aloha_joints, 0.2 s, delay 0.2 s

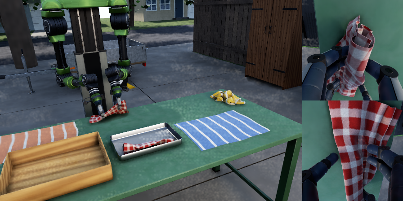R joints -25 -9 115 -10 -67 -149, 438 -50 38, -2 17 -98, -100 3 2, 52, tips 0 -35 146, 12 34 147, -12 34 146. L joints -29 -6 116 -18 -76 -152, 437 61 61, -2 0 -100, 100 0 -2, 0, tips 0 7 143, 12 -8 144, -12 -11 146. Torso joints 638. Base. Camera 1791 -231 673, -86 33 -39, 38 92 -5
[-0.505, -0.107, 2.033, -0.321, -1.327, -2.653, 0.00, 0.000, 0.007, 0.143, 0.012, -0.008, 0.144, -0.012, -0.011, 0.146, -0.433, -0.155, 2.001, -0.176, -1.172, -2.604, 0.41, 0.000, -0.035, 0.146, 0.012, 0.034, 0.147, -0.012, 0.034, 0.146, 0.638, 0.000, 0.000, 0.000]

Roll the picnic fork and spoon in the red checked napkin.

[-0.504, -0.107, 2.033, -0.320, -1.327, -2.653, 0.00, 0.000, 0.005, 0.142, 0.012, -0.006, 0.144, -0.012, -0.007, 0.144, -0.437, -0.159, 1.967, -0.181, -1.135, -2.593, 0.41, 0.000, -0.035, 0.146, 0.012, 0.034, 0.147, -0.012, 0.034, 0.147, 0.638, 0.000, 0.000, 0.000]
